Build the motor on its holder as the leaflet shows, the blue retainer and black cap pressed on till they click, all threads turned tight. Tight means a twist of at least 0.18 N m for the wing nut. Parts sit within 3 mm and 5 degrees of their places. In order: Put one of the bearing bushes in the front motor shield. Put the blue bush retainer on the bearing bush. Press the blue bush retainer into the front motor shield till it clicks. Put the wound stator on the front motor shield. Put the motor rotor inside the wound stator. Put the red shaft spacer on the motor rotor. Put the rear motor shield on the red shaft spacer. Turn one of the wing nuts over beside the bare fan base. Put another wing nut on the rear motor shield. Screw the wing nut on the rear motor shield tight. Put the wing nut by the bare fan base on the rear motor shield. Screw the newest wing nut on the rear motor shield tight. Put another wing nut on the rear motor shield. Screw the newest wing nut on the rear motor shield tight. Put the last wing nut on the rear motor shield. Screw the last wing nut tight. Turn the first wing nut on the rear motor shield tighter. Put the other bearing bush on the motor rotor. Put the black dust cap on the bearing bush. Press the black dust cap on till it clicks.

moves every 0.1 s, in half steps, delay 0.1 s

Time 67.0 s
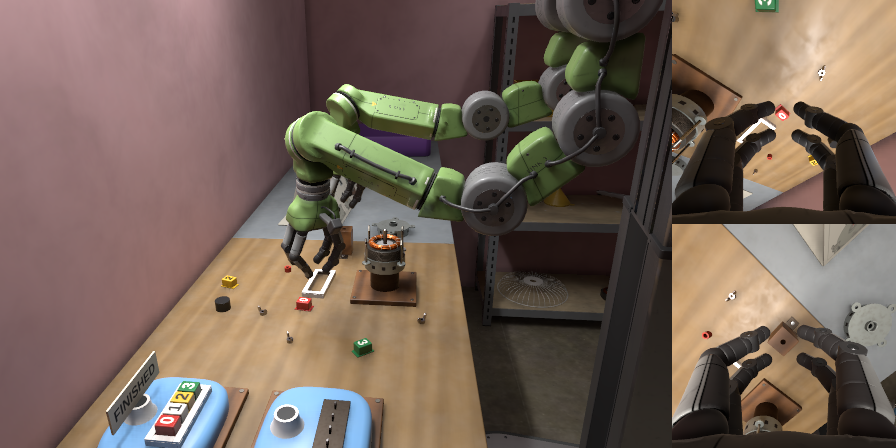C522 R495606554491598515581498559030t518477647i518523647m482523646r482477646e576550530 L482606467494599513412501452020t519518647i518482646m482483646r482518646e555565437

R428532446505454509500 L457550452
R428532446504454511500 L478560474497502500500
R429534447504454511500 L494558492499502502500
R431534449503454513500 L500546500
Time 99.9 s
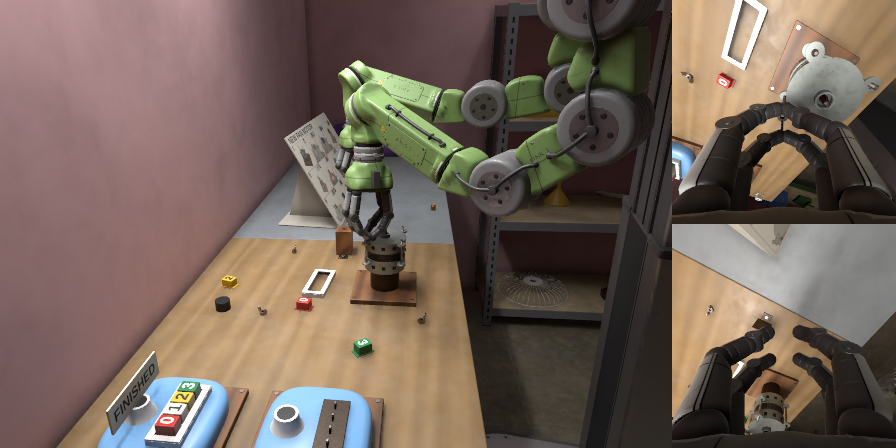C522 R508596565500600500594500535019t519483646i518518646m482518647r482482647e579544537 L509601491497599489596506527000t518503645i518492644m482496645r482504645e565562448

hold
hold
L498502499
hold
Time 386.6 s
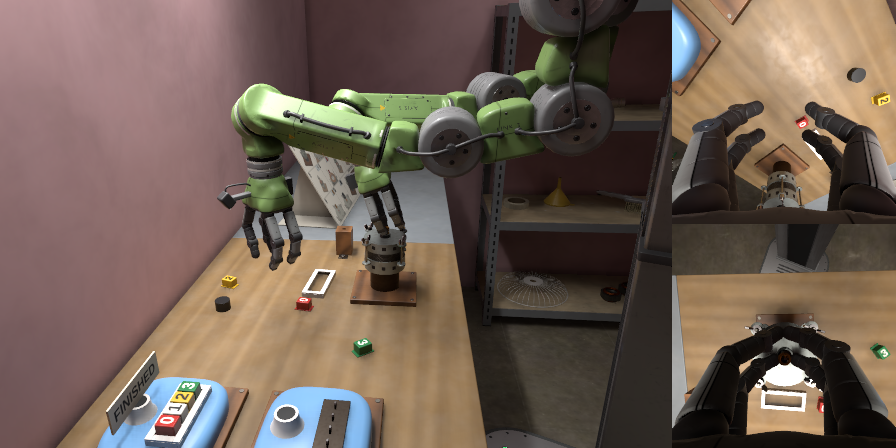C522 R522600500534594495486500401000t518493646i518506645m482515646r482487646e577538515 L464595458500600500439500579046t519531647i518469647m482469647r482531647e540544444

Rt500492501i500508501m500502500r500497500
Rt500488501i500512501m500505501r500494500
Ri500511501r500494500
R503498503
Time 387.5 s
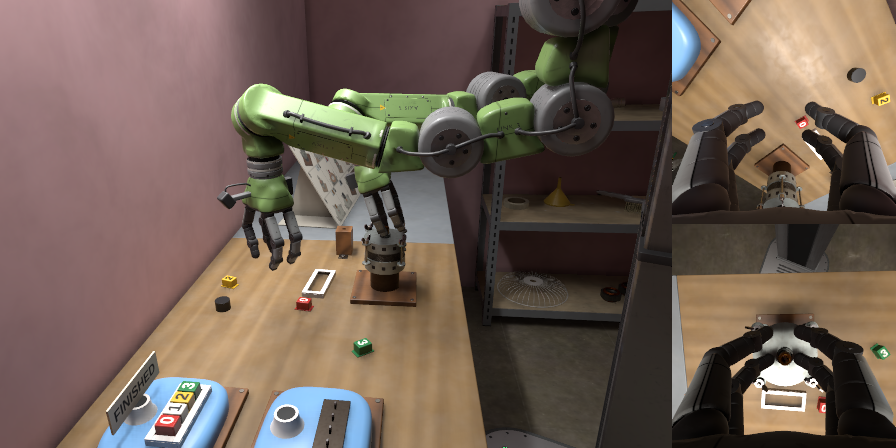C522 R522600500534594495486500401022t518481647i518519647m482519647r482480646e577538515 L464595458500600500439500579046t519531647i518469647m482469647r482531647e540544444

R503478503499500502500 L492506509499506504500
R505460507499498502500 L479514519498514506500
R510446519500488503500 L465524531495524509500
R519446534501476506500 L450532539493532512500
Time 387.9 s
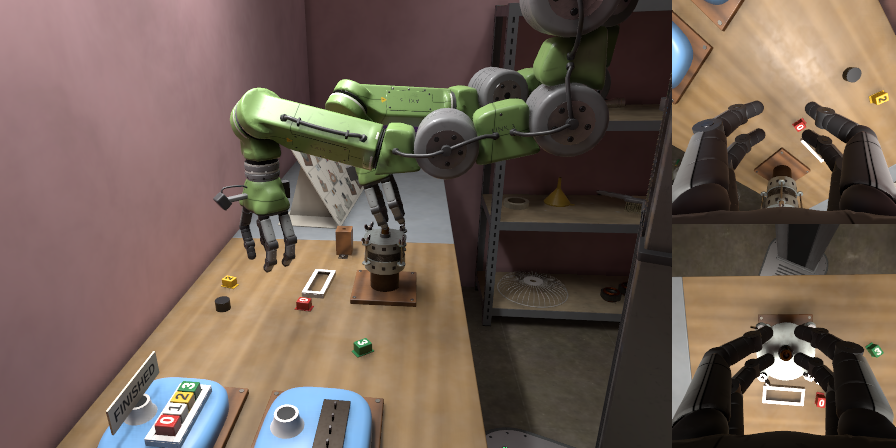C522 R522596500533594495487500401023t518481647i518520647m482519647r482480646e578536516 L462597459498600499442500582046t519531647i518469647m482469647r482531647e539544445

R528468551500464510500 L444540547492536516500
R534492566500454513500 L439542549493540518500
R539506576500450513500e560522521 L438542550495542519500e483504514
R539508576498450512500e534518512 L438542550496540520500e468502523
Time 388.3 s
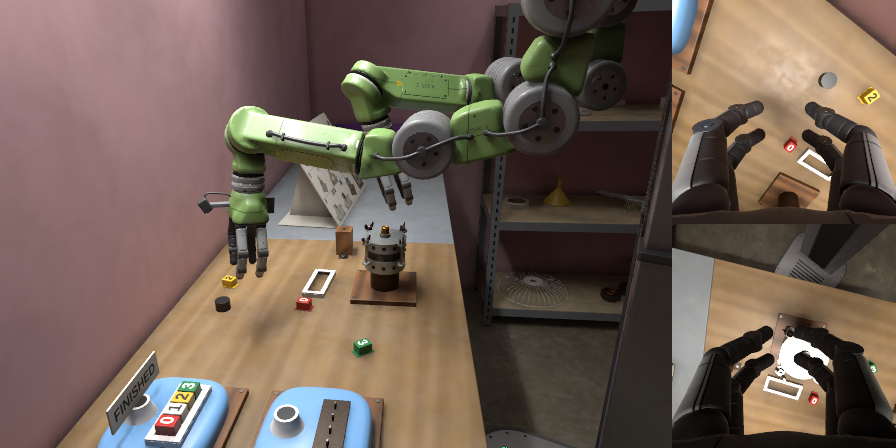C522 R527589512525597503515499401023t518481647i518520647m482519647r482480646e587531518 L448607469487599495468501595046t519531647i518469647m482469647r482531647e532546450

R540510574495450512500 L437544549499540520500
R537510574496448515500 L435542548499540520500
R537512574494448513500 L440540544500538518500
R537512574494448511500 L449534541502534517500
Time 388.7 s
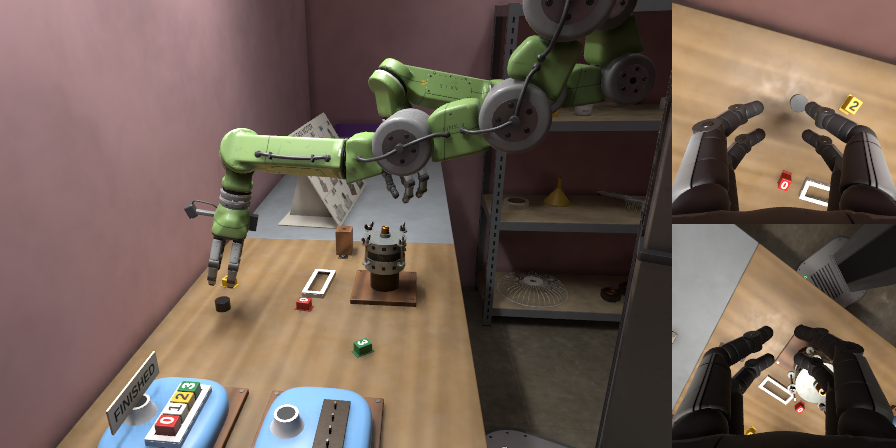C522 R534591526515599507545499411023t518481647i518520647m482519647r482480646e601537523 L436615478476597498493500600046t519531647i518469647m482469647r482531647e524545455

R537512574492450509500 L461526532503526515500
R537512574491450511500 L472518521501520511500
R537510569491454508500 L487508510
R532508562492458506500
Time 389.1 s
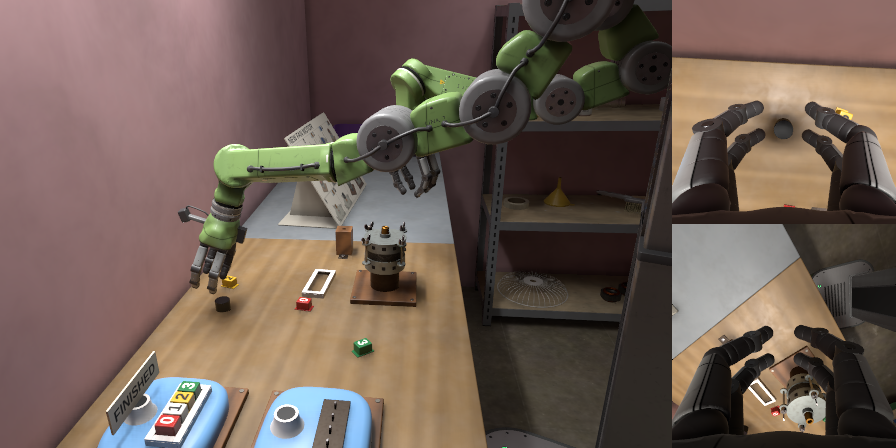C522 R541594543504600503577499437023t518481647i518520647m482519647r482480646e613541526 L426621485467594504513500599046t519531647i518469647m482469647r482531647e518544458

R524506546493468505500 L503498500502500501500
R517504532496478505500
R509502515499488502500
R503500505
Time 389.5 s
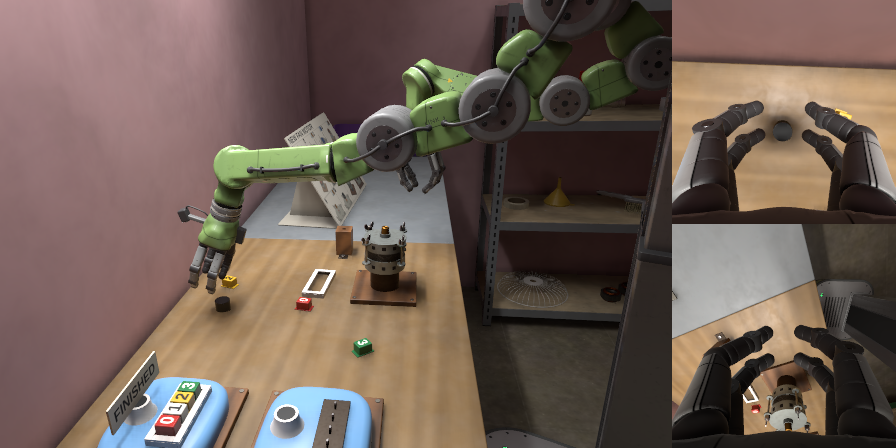C522 R545595552500600499588499453023t518481647i518520647m482519647r482480646e617542526 L426621486466594505514500599046t519531647i518469647m482469647r482531647e518544458

hold
hold
L508510499
L513524497
L514538496
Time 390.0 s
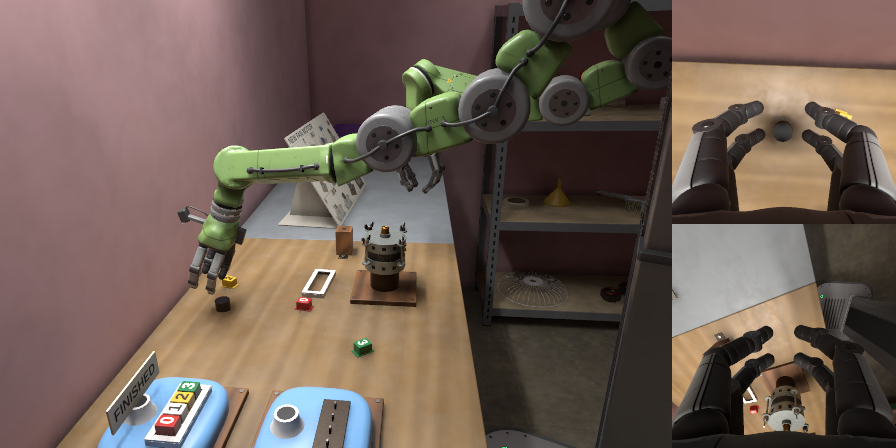C522 R545595552501600500589499455023t518481647i518520647m482519647r482480646e617542526 L426622486466594505514500599046t519531647i518469647m482469647r482531647e518545458

L510540498
L506536499
L503526500
L503514500
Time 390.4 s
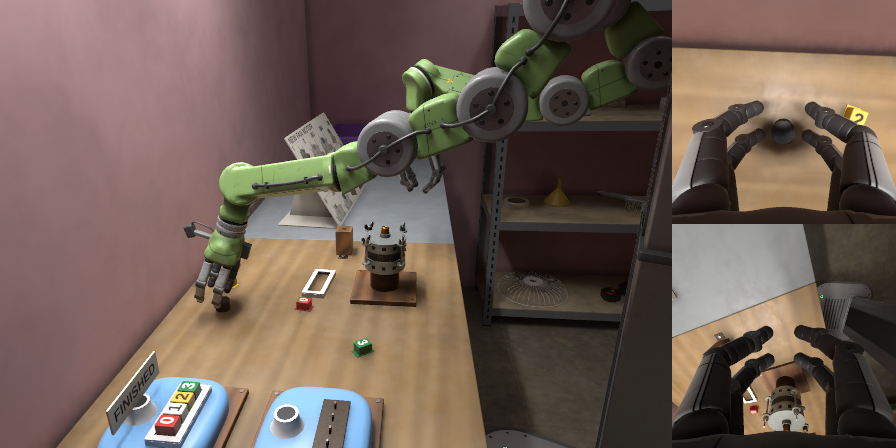C522 R545595552500600500589499455023t518481647i518520647m482519647r482480646e617542526 L427630485467594505514500599046t519531647i518469647m482469647r482531647e518546458

hold
hold
hold
hold
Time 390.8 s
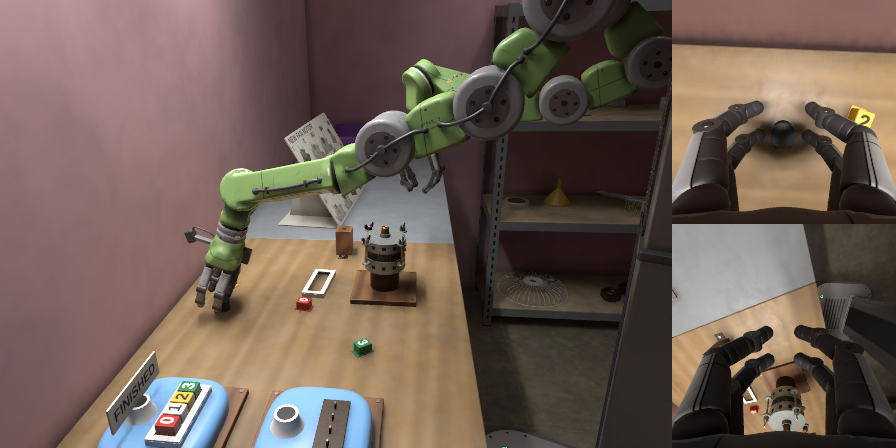C522 R545595552501600500589499455023t518481647i518520647m482519647r482480646e617542526 L427632485466594505514500599046t519531647i518469647m482469647r482531647e517547458

hold
L501498498499500502500t500494500i500506500m500506500r500494500
Lt500488500i500512500m500511500r500489500
L503498500t500487500i500513500m500512500r500488500
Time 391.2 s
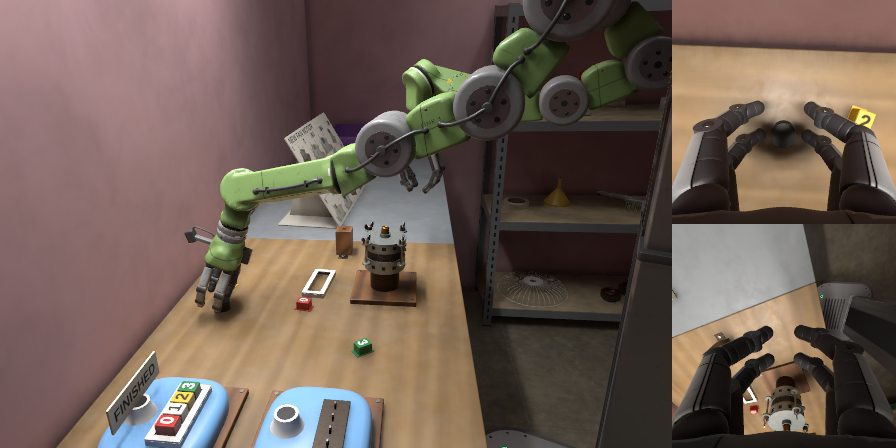C522 R545595552501600500589499455023t518481647i518520647m482519647r482480646e617542526 L427632485466594505514500599040t519528647i518472647m482472647r482528647e518547458

Lt500489500i500512500m500512500r500488500
Lt500498499i500504499m500505499r500496499
Lt500497497i500507496m500510496r500490496
L503500500t500494496i500511494m500516493r500484493
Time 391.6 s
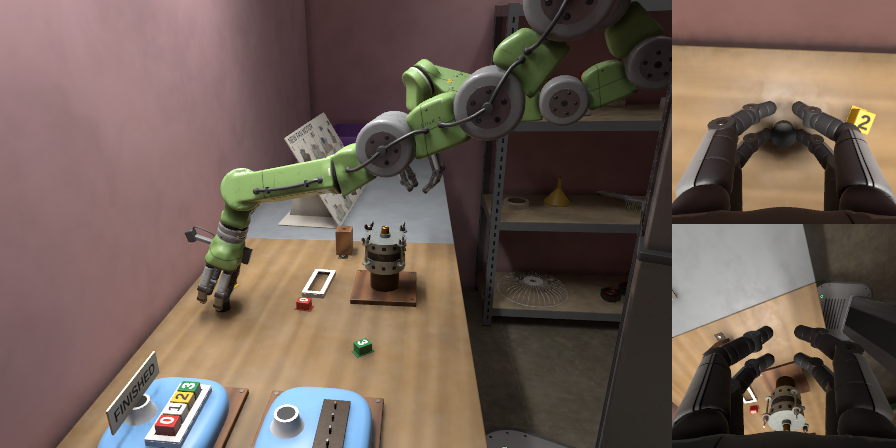C522 R545595552500600500589499455023t518481647i518520647m482519647r482480646e617542526 L427632485466594505514500599017t519516647i518484647m482478648r482522648e518547458

Lt500493497i500511495m500516493r500483493
Li500507497r500484494
Li500502499
hold
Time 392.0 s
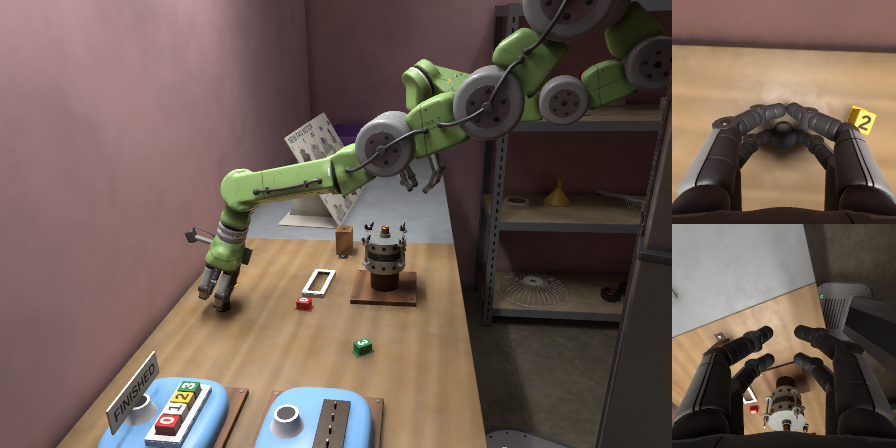C522 R545595552501600500589499455023t518481647i518520647m482519647r482480646e617542526 L427632485466594505514500599000t519510643i518494641m482479646r482521646e518547458

hold
hold
hold
L503496500
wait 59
L513478500
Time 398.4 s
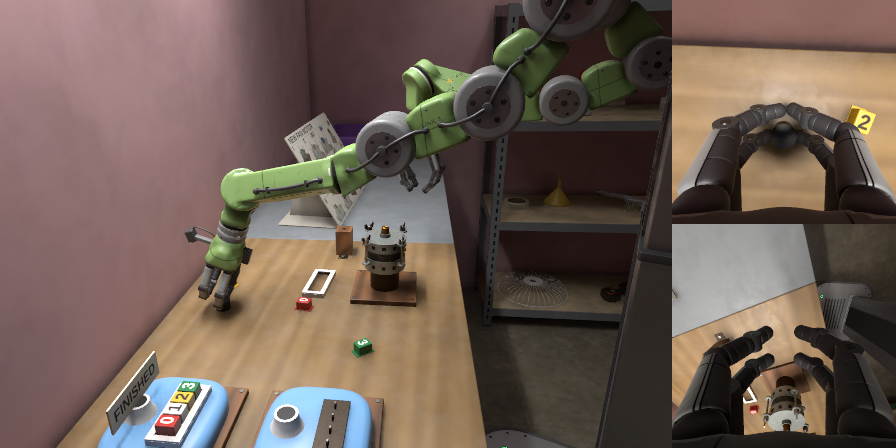C522 R545595552501600500589499455023t518481647i518520647m482519647r482480646e617542526 L427632485466594505514500599000t519510643i518494641m482479646r482521646e518547458

L527458504
L558446508
L588444513
L608440516
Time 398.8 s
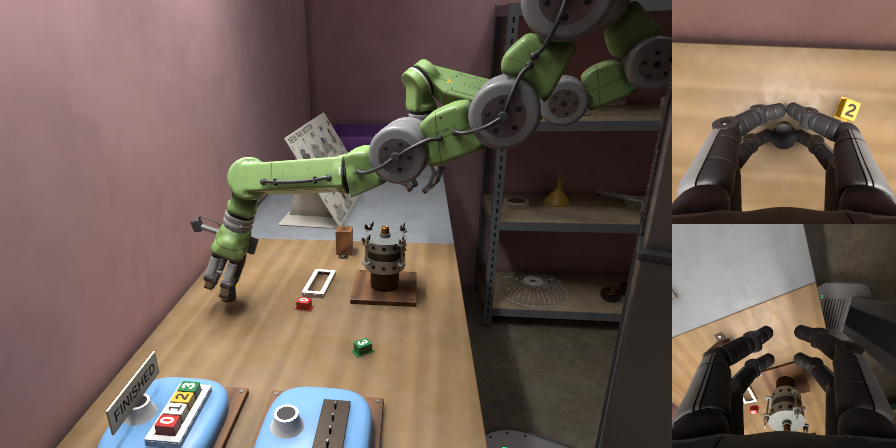C522 R545595552501600500589499455023t518481647i518520647m482519647r482480646e617542526 L433626486466594505514500599000t519510643i518494641m482479646r482521646e526550457

L613438520
L613440520
L613440520
L611440519
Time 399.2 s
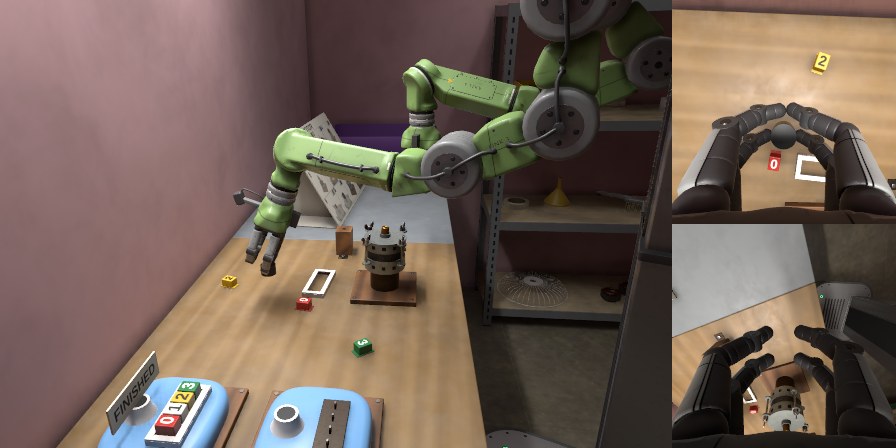C522 R546595552501600500589499455023t518481647i518520647m482519647r482480646e617542526 L453615490465594505514500599000t519510643i518494641m482479646r482521646e546556453

L613440517
L614440519
L614438519
L614438519
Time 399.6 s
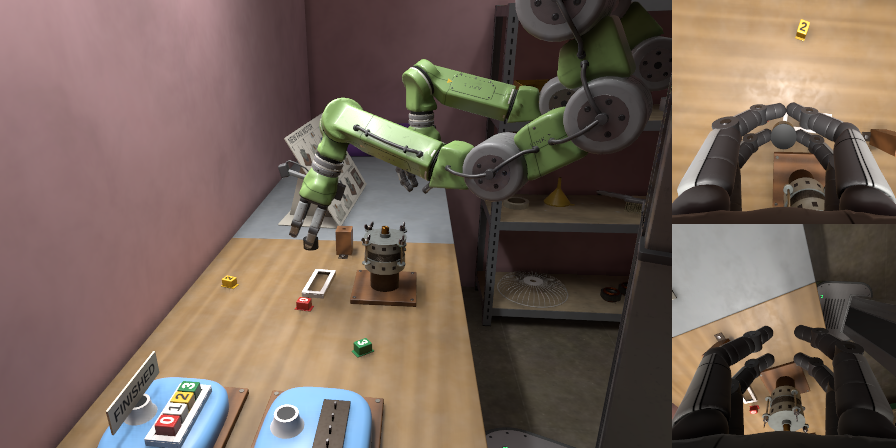C522 R545595553501600499589499455023t518481647i518520647m482519647r482480646e617542527 L478601494465593505514500599000t519510643i518494641m482479646r482521646e563555447

L611440519498500496500
L610444518
L604454518
L584486514e522502477
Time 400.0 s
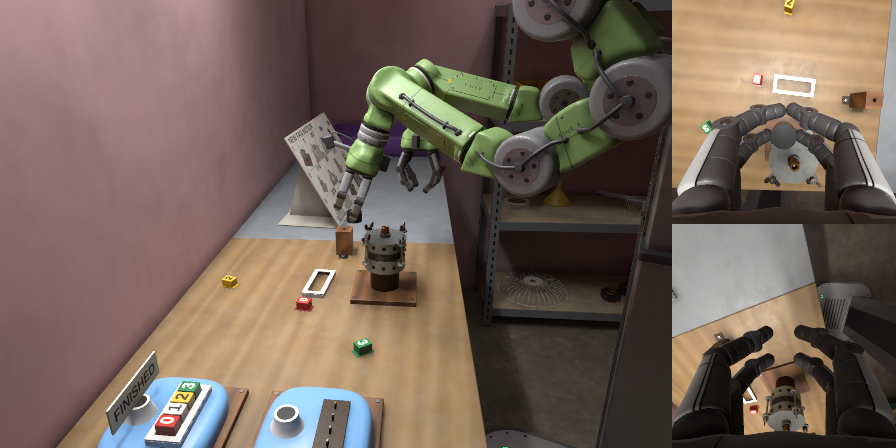C522 R545595553501600500589499455023t518481647i518520647m482519647r482480646e617542527 L501588498466594504514500599000t519510643i518494641m482479646r482521646e573551441

L561520508
L533540504
L514540501
L504526501
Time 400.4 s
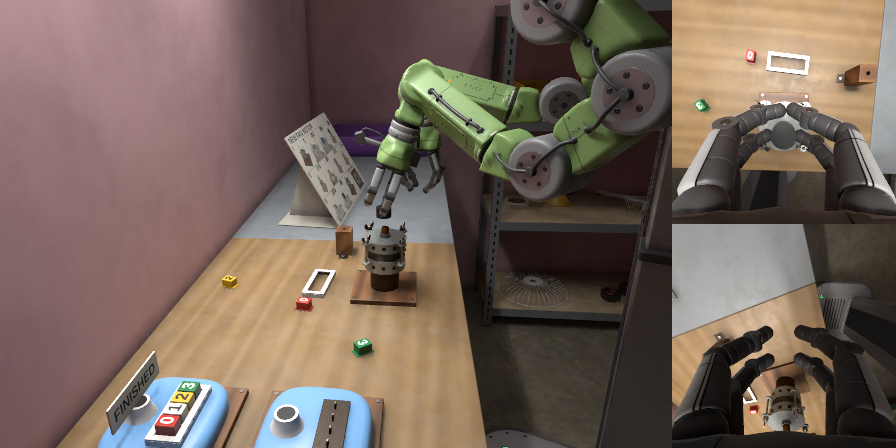C522 R545595553500600500589499455023t518481647i518520647m482519647r482480646e617543527 L515590500466594504514501599000t519510643i518494641m482479646r482521646e577553437

L503510500
hold
hold
hold
hold
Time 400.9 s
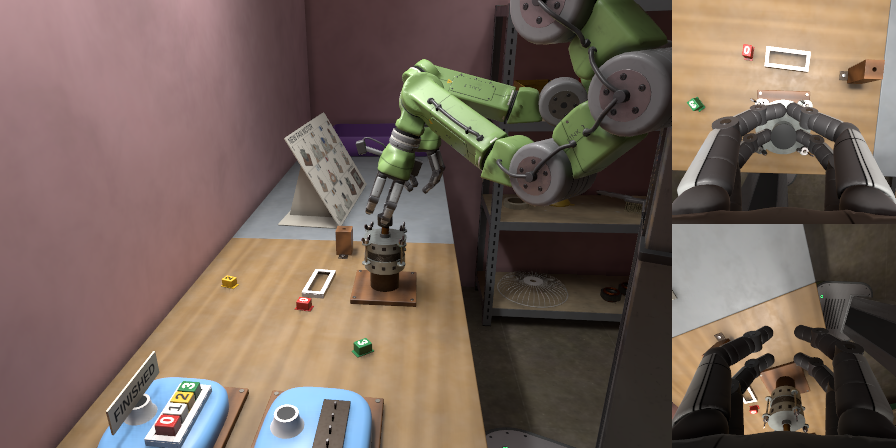C522 R545595553500600500589499455023t518481647i518520647m482519647r482480646e617543527 L515593501467594504514501599000t519510643i518494641m482479646r482521646e577554436

hold
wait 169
R497498485503510500500t500501500i500498500m500499500r500501500 L489488488502500501500
R490498468506520499500t500505500i500495500m500495500r500504500 L472478477
R479496449508532496500i500495500 L457476467
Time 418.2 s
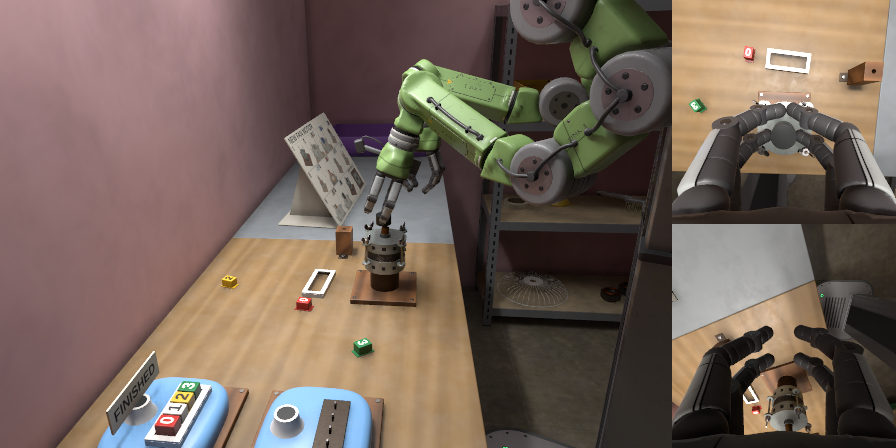C522 R545595551501600501587500451022t518481647i518519647m482519647r482480646e617544526 L513592499466594505514500599000t519510643i518494641m482479646r482521646e577554436

R472496436509542492500t500505500i500495500m500495500r500504500 L448482460
R468496425510548490500t500505500i500494500m500494500r500505500 L434488451500500500500
R467496421510550490500t500505500i500495500m500495500 L425494444
R465496420509552489500t500505500i500494500m500494500r500505500 L422498441
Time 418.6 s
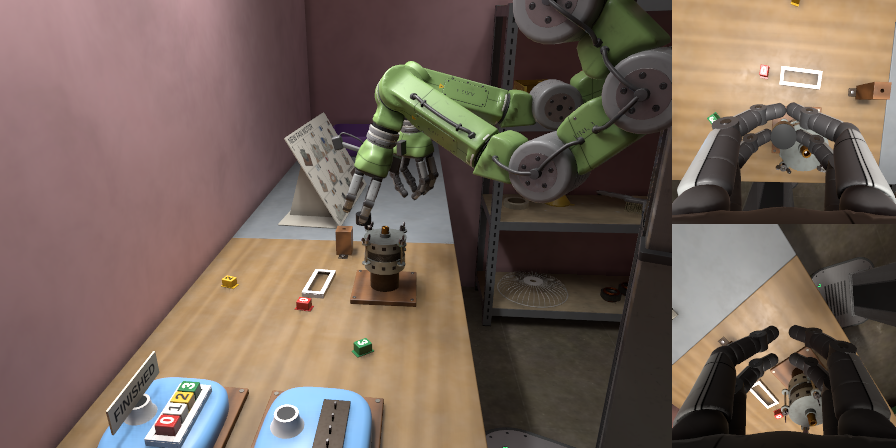C522 R539595537507599507568500427008t518488647i518512647m482512647r482486646e611544525 L501589491467594505514500599000t519510643i518494641m482479646r482521646e576553437

R464496421507554488500t500505500i500494500m500494500r500505500 L422498441
R465496422506552487500t500505500i500494500m500494500r500505500 L422498441
R467494424505552488500t500504500r500505500 L422498441
R467494424503552487500r500505500e432474478 L423498442
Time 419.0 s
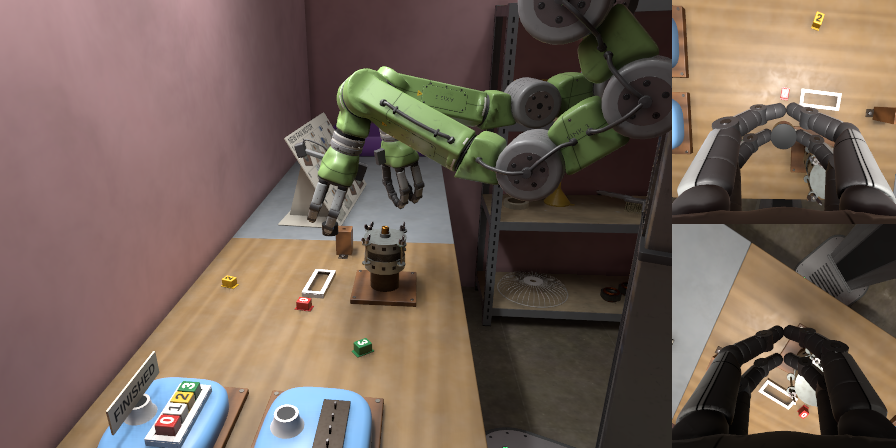C522 R532594521520598508536500407000t518493647i518507648m482506647r482491647e598542522 L484589478467594505514500599000t519510643i518494641m482479646r482521646e571553441

R467496424501552486500t500503499i500495498m500496498r500503499e432468478 L423496442
R469496428500550487500t500505498i500492497m500493497r500505498e437470479 L425496444
R472496436499544489500e447478483 L429498447
R480496452498534493500i500492497r500505498e460484488 L443496459
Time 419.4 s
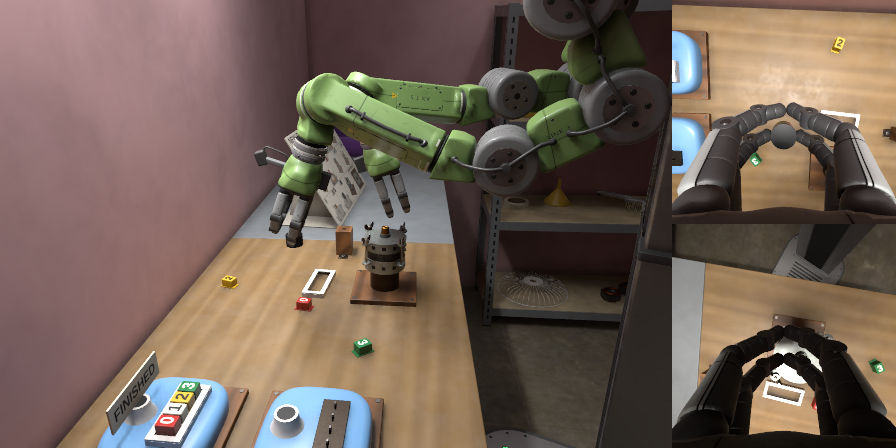C522 R526593507530595502504501400000t518494647i518507648m482505647r482492647e583536517 L470589468467594505514500599000t519510643i518494641m482479646r482521646e561551443

R490500468498524496500i500493497e475490493 L462496471
R499510486498512499500e488500498 L483496486
R503520497t500504498i500494497m500495498r500504498
R504520501
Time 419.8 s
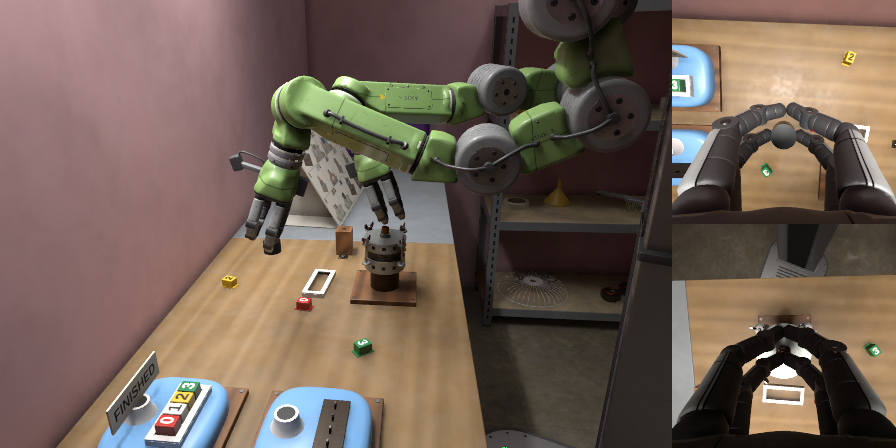C522 R522595499534594496486501401000t518494647i518506648m482505647r482492647e577534515 L460589461467594505514500599000t519510643i518494641m482479646r482521646e554550443

R503514503
R502512501t500504498m500494497r500505498
R500510500
R502508501m500495498
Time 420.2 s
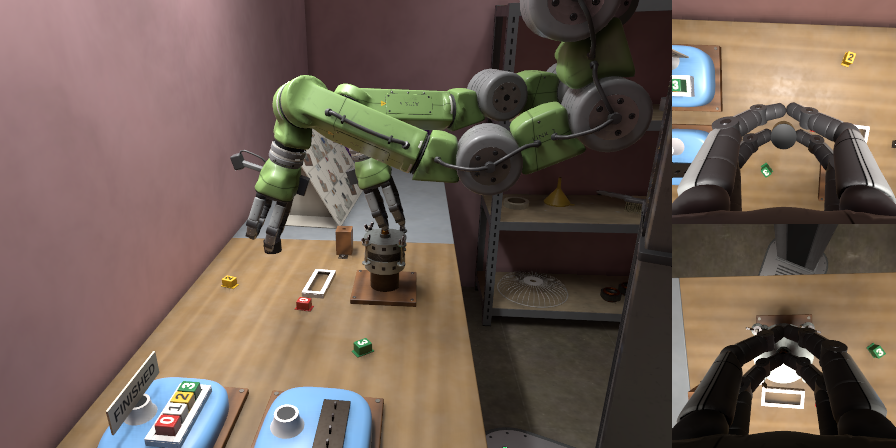C522 R522598499534594495486500401000t518494647i518506647m482504646r482492646e577537515 L460588461466594505514500599000t519510643i518494641m482479646r482521646e554550443

Rr500504498
Rt500503498m500496498
hold
hold
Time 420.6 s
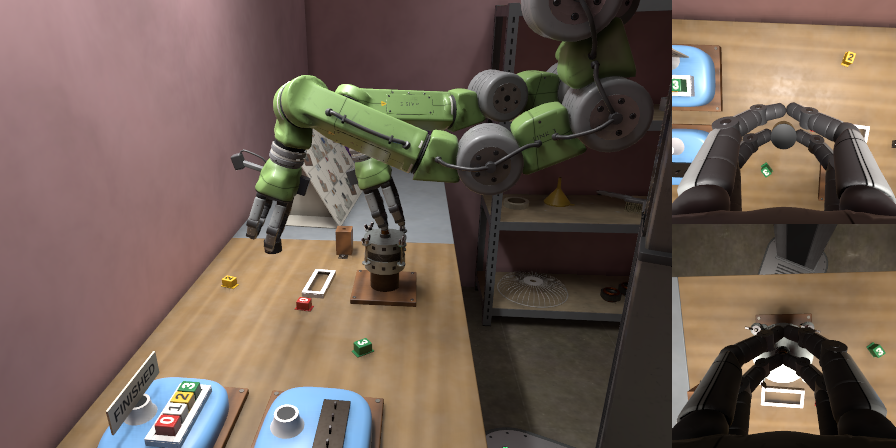C522 R522598499533594495486500401000t518494647i518506647m482504646r482492646e577537515 L460588461466594505514500599000t519510643i518494641m482479646r482521646e554550443

Ri500495497m500497498r500504498
Rm500497499r500503499 L502500501
Rt500503498 L500500503
Ri500495498m500497499
hold
Rm500498499
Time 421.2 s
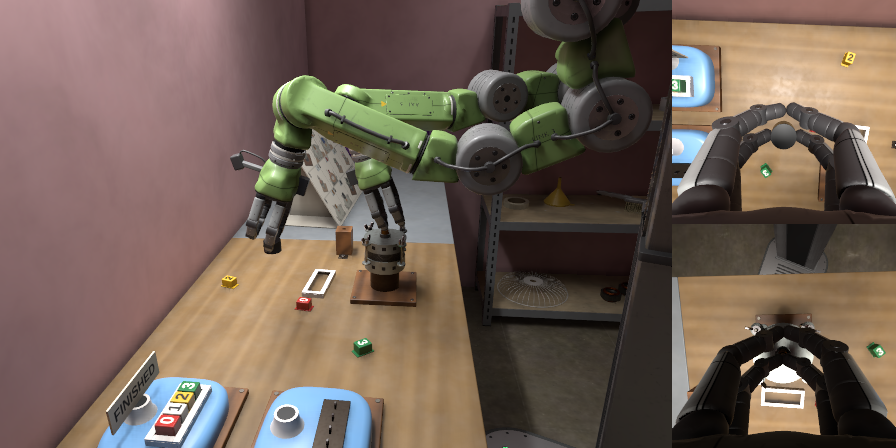C522 R522598499534594495486500401000t518494646i518506647m482504645r482492645e577537515 L460589461466594505514500599000t519510643i518494641m482479646r482521646e554550443

Rr500502499
hold
hold
Ri500496498
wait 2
Rm500499499
Rt500502498
hold
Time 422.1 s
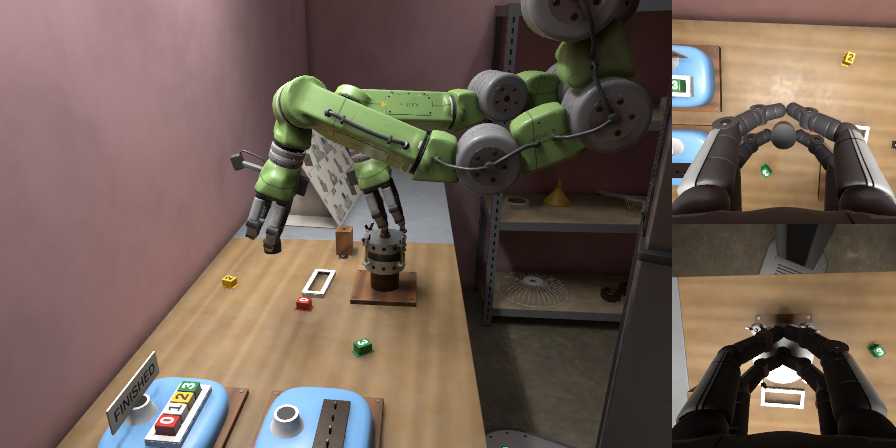C522 R522598499534594495486500401000t518494646i518506646m482504645r482492645e577537515 L460589461466594505514500599000t519510643i518494641m482479646r482521646e554550443

Rt500502499r500501500
hold
hold
hold
Rm500499500
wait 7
Rr500500499
Rr500500499
Rr500501500
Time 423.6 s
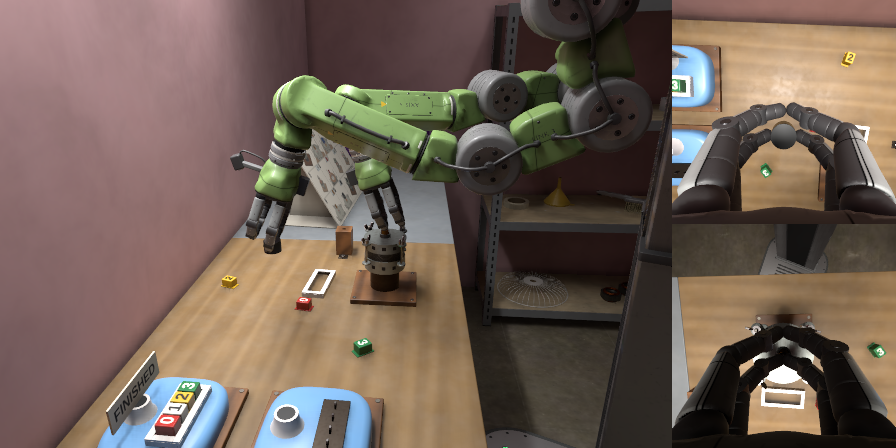C522 R522598499534594495486500401000t518493646i518506646m482505645r482492645e577537515 L460589461466594505514500599000t519510643i518494641m482479646r482521646e554550443

Rr500501500
R503502503r500501500
hold
Rm500501500
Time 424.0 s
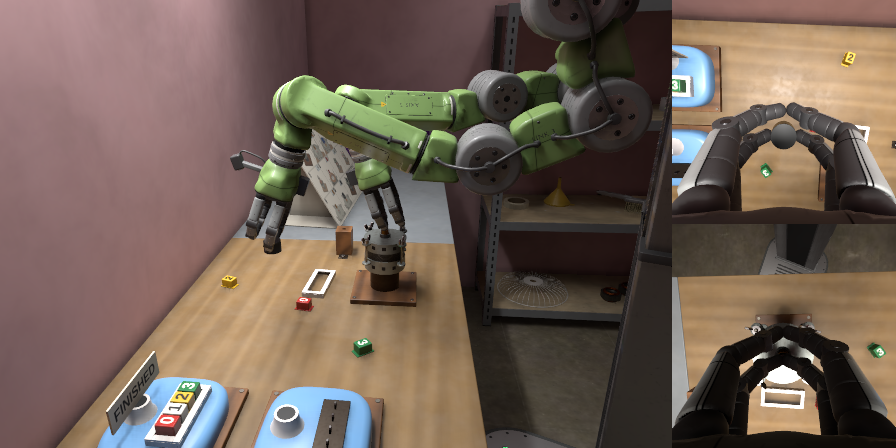C522 R522598499534594495486500401000t518493646i518506646m482504644r482491644e577537515 L460589461466594505514500599000t519510643i518494641m482479646r482521646e554550443

hold
hold
hold
hold
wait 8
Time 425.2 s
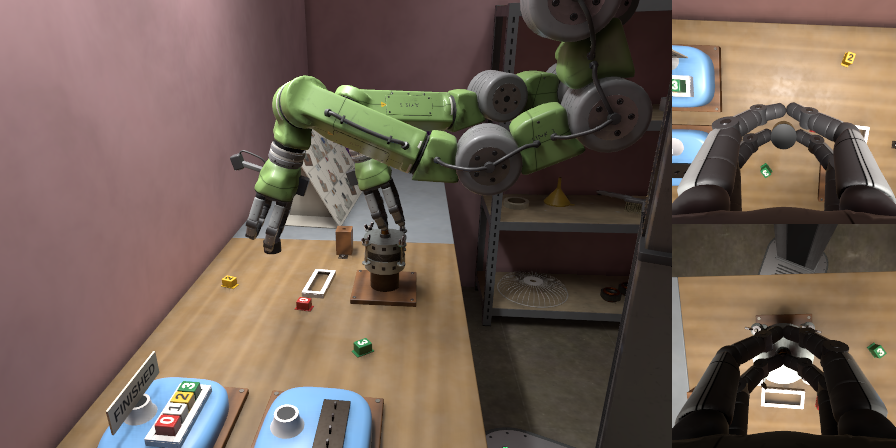C522 R522598499534594495486500401000t518493646i518506646m482505644r482492644e577537515 L460589461466594505514500599000t519510643i518494641m482479646r482521646e554550443

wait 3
R506488508500494500500
R512476520500486503500 L505498504
R521478543501472508500m500499500 L511498522
R532490562500460513500t500496500i500503501m500507502r500492502 L523498545
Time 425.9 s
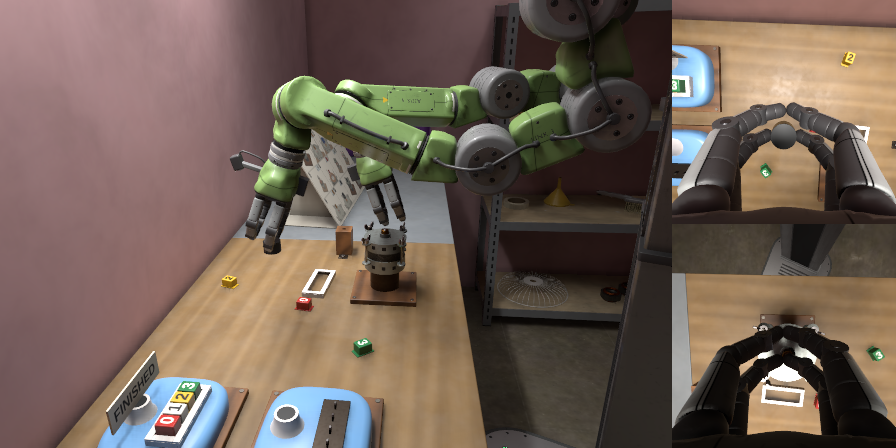C522 R523596501533594497490500400000t518493646i518506646m482506645r482491644e579535515 L460589461466594505514500599000t519510643i518494641m482479646r482521646e554550443

R540498574500450513500t500499500i500502501m500504502r500495502 L539498576
R542500578497446513500m500502502r500497502 L552498597
R541502580497446513500t500500501i500500501r500500501e568520522 L567500604e511500512
R538502580497446513500t500501501i500499500m500498500r500502500 L579502599e532506511
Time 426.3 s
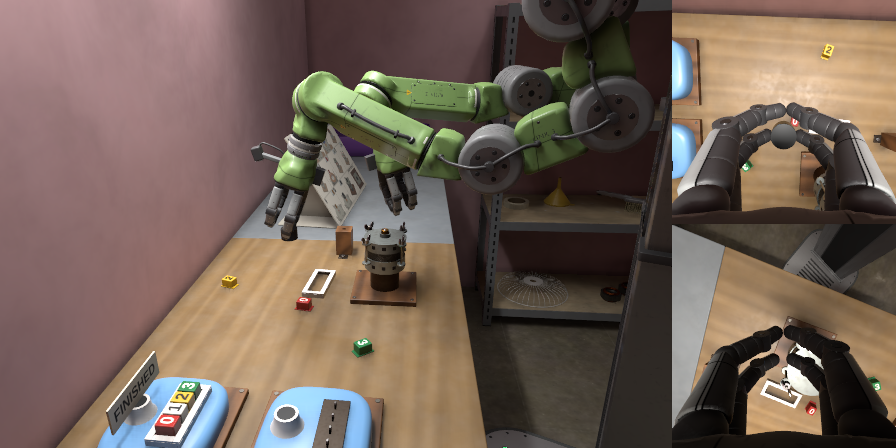C522 R529595515523597505523499403000t518492646i518508647m482510647r482486646e592536520 L467589475466594505514500599000t519510643i518494641m482479646r482521646e557551445

R538502580495446512500i500498500m500497500r500503500 L595502586
R538500580494446513500t500503500m500497499r500503500 L605500573
R539502579493446512500t500503500m500497500r500503500 L615502555
R539502576491448511500i500498499r500504500 L621502542
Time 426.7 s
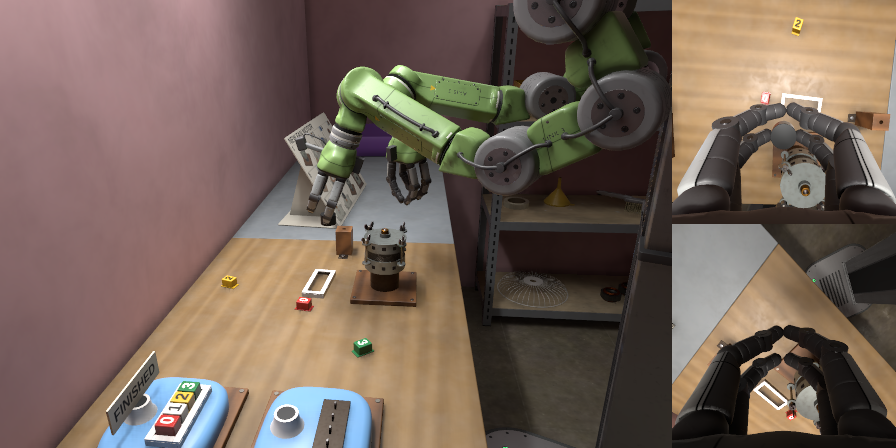C522 R537596534509599507562500422000t518493647i518507648m482507647r482489647e607540524 L488589496466594504514500599000t519510643i518494641m482479646r482521646e565552446

R537502574491450508500r500504500 L620502524
R532500568492454506500m500499500r500504500 L609506512
R524500553493464505500t500503498i500495498m500496498r500503498 L577518504
R516500534495476503500t500505498i500492497m500493497r500505497 L543526501
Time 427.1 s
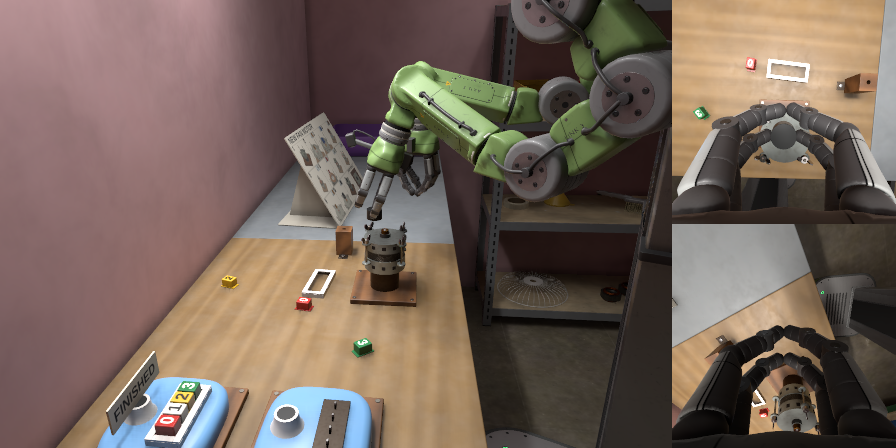C522 R544596549501600502585500448000t518494647i518507647m482506647r482492647e616543526 L512590501465594505514500599000t519510643i518494641m482479646r482521646e575553439

R509500518499486502500 L516520500
hold
R500500500t500504498m500495498 L501502498
Ri500494497r500504498
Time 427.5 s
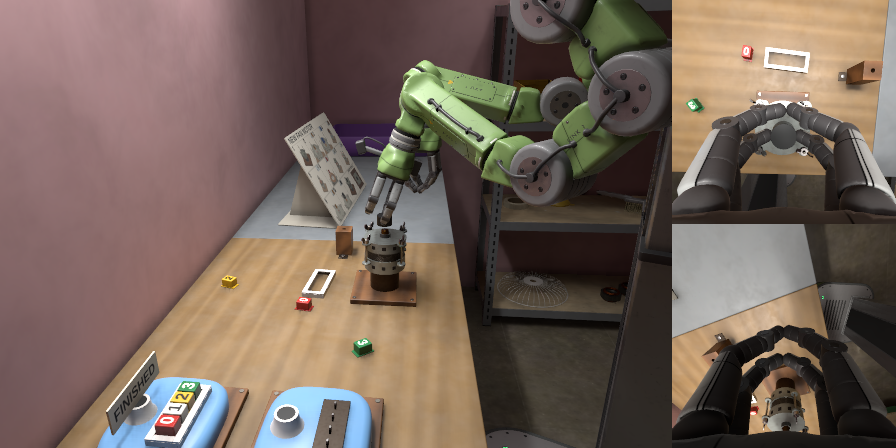C522 R546596553500600500589500455000t518494647i518506647m482505646r482492646e617543526 L515593501466594505514500599000t519510643i518494641m482479646r482521646e577555436

hold
Rt500503498 L501498498
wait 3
Ri500495498
hold
Rm500496498
hold
Rt500503499
hold
Rr500504499
Rt500503498i500496498
hold
Rr500504498
Rt500502499
hold
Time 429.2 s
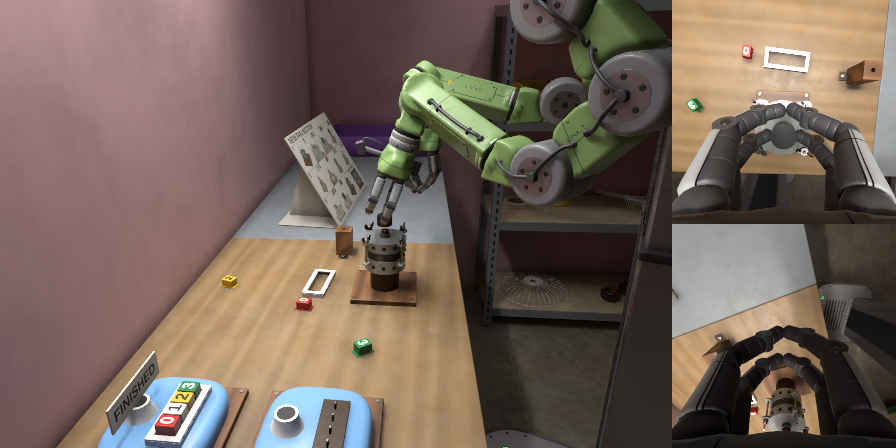C522 R545596553500600501589500455000t518493646i518506647m482505646r482492646e617543526 L515593501466594505514500599000t519510643i518494641m482479646r482521646e577555436

Rr500503498
hold
hold
hold
hold
hold
hold
Rm500497498
hold
hold
hold
hold
hold
hold
hold
hold
hold
hold
Ri500497498
Rt500502499
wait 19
Ri500496499
hold
hold
Ri500496498
hold
hold
hold
hold
hold
hold
hold
L503506497e504492495
Re500494500 L503514497e505498494
L503518497
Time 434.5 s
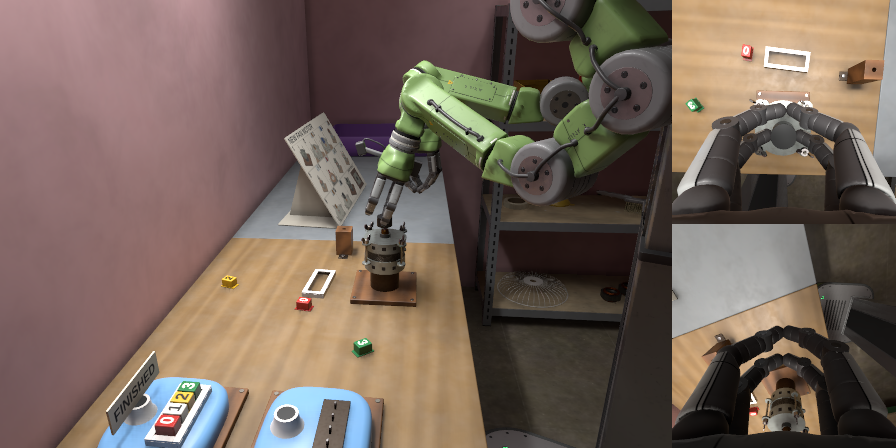C522 R545596553500600501589500455000t518493646i518506646m482505646r482492645e617543526 L515594501466594505514500599000t519510643i518494641m482479646r482521646e577554436

L503520500
L503518500
L501516498
L501508498
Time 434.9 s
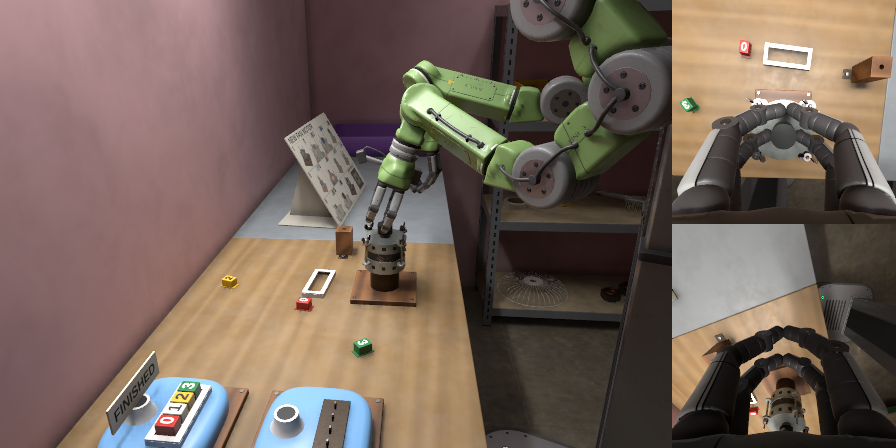C522 R545596553500600501589500455000t518493646i518506646m482505646r482492645e617543526 L515599501466594505514500599000t519510643i518494641m482479646r482521646e578555435

hold
L503500500
hold
hold
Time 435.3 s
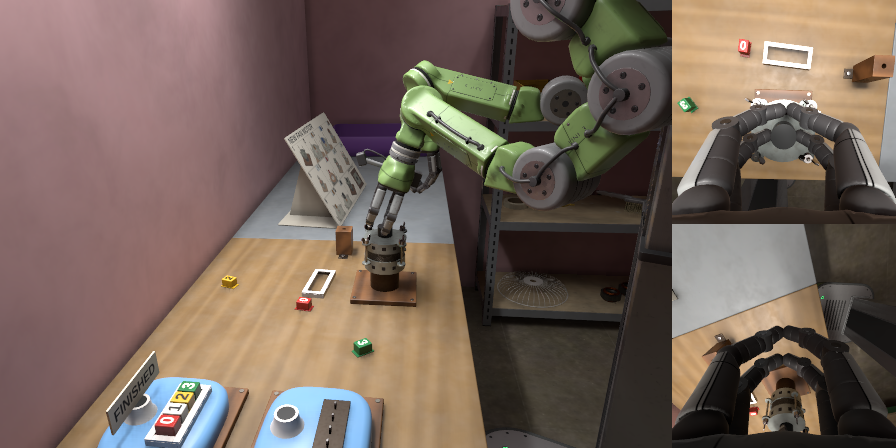C522 R545596553500600501589500455000t518493646i518506646m482505646r482492645e617543526 L515600501466594505514500599000t519510643i518494641m482479646r482521646e578556435

hold
hold
L501498498
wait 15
Ri500497499
hold
hold
hold
hold
hold
Lt500502500i500497501m500513495r500487495
L501498498t500509502i500489504m500505498r500496498
Lt500516503i500481505m500496500r500504500
Lt500516503i500481504m500493500r500507500
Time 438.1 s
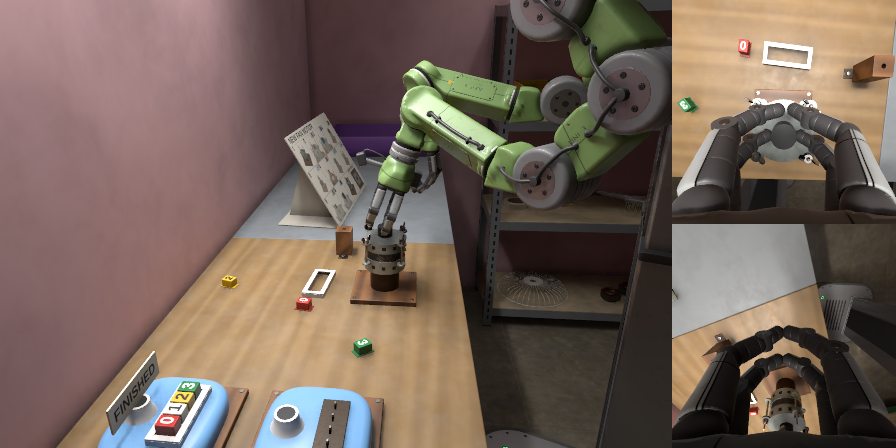C522 R545596553500600501589500455000t518493646i518506646m482505646r482492645e617543526 L515599501466594505514500599006t519512643i518491642m482479646r482521646e578556435

Lm500492501r500507500
L503496500m500495501
L503486500m500498501r500501501
Ri500496498 L501476498
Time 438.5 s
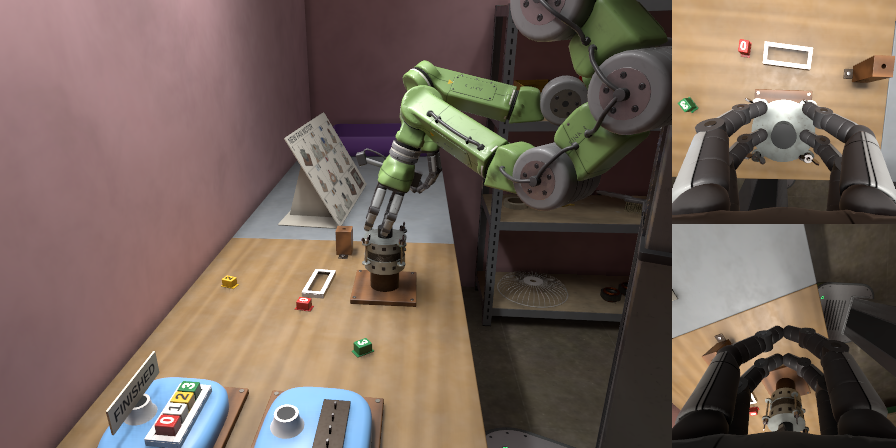C522 R545596553500600501589500455000t518493646i518506646m482505646r482492645e617543526 L515599501466594505514500599039t519528646i518473646m482472647r482528646e578556435

L501472498m500501500r500499500
L501474498
L503484500
L501494498
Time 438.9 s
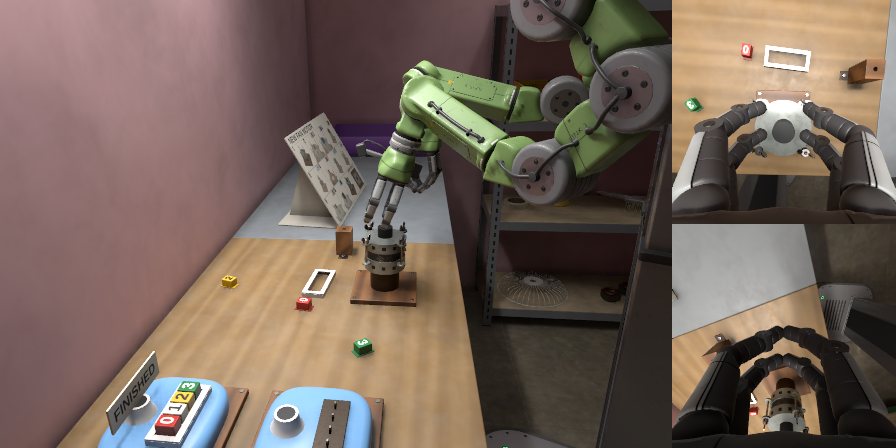C522 R545596553500600501589500455000t518493646i518506646m482505646r482492645e617543526 L515594501466594505514500599040t519528646i518472646m482472647r482528647e578554435

hold
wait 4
L503498497
hold
hold
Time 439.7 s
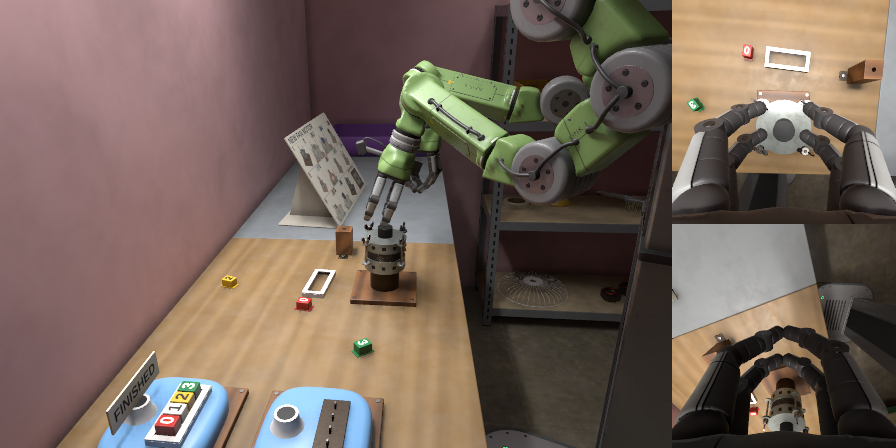C522 R545596553500600501589500455000t518493646i518506646m482505646r482492645e617543526 L515593500466594505514500599040t519528646i518472646m482472647r482528646e578554435

L501500498
hold
Lt500496500i500504500m500506499r500495500
Lm500506499
Lt500496500i500504500m500505500
Lt500496500i500504500m500504500r500495500
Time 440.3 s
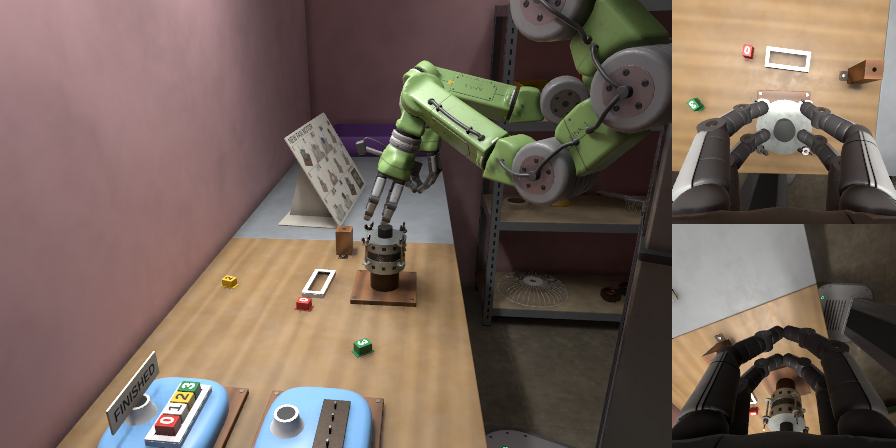C522 R545596553500600501589500455000t518493646i518506646m482505646r482492645e617543526 L515593500466594505514500599035t519525646i518475646m482476646r482525646e578554435

Lt500496500i500504500m500504500r500496500
Lt500496500i500504500m500504500r500496500
Lt500496500i500504500m500504500r500496500
Lt500496500i500504500m500504500r500496500
